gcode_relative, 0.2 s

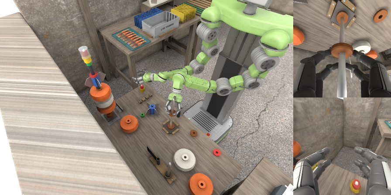R 506 -510 242, 42 -85 -31, -90 -44 -1, 62, tips 18 -39 146, 18 39 146, -18 39 147, -18 -39 147. L 531 -45 232, 50 30 -81, -50 86 1, 48, tips 19 31 147, 18 -33 147, -18 -12 142, -18 13 142. Base. Camera 1052 405 1235, -36 -52 -77, -78 62 -6

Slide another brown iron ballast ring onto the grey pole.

T1 G91 G1 X0.0 Y0.0 Z0.0 A0.0 B0.0 C0.0 S61.8
T2 G91 G1 X0.1 Y-0.4 Z-53.2 A-0.1 B0.0 C-0.2 S33.2
